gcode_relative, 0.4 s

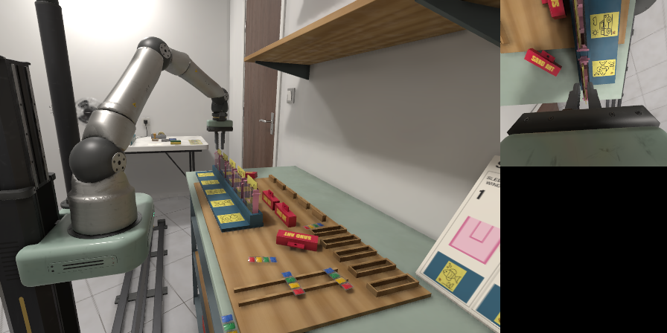R 410 470 151, 0 0 -100, -100 -4 0, 13. Base. Camera 219 -665 364, 28 93 -26, 96 -28 3

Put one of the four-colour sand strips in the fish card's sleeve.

G91 G1 X18.4 Y-45.6 Z27.5 A1.4 B-0.2 C8.3 S13.3
